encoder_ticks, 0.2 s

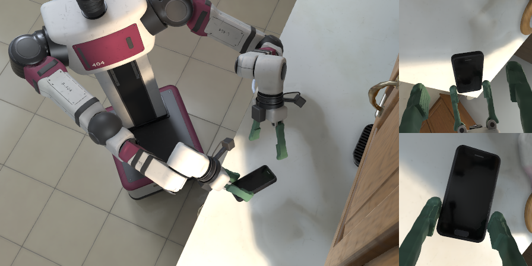R joints 82 -11 29 -150 70 -74, 582 194 99, 32 54 -78, 89 12 44, 63. L joints 39 52 121 66 -103 -33, 522 296 157, 56 -25 -79, 82 30 49, 100. Torso joints 723. Camera 921 54 1355, -38 7 -92, 35 93 -8
2986,1924,2378,343,2842,1201,63,2490,2637,3425,2797,872,1670,100,723

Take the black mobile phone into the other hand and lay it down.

2995,1922,2348,367,2815,1122,54,2489,2634,3414,2807,884,1626,100,723
